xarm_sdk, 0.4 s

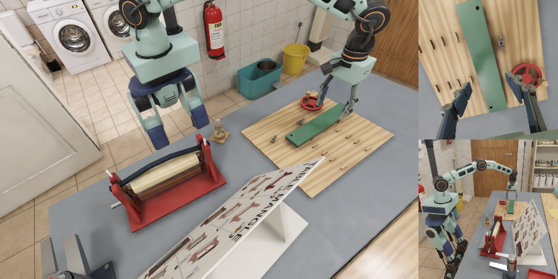R 575 403 908, 0 0 -100, -100 -1 0, 78. Base. Camera 848 -196 1407, -60 27 -75, 52 85 -11
arm.set_servo_cartesian([574.8, 403.2, 908.1, -179.8, 0.0, -89.6])
arm.set_gripper_position(480)
base.move(0.0, 0.0, 0.0)

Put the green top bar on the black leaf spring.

arm.set_servo_cartesian([574.7, 383.9, 892.0, -179.7, 0.1, -89.6])
arm.set_gripper_position(435)
base.move(-0.1, 0.2, 0.0)
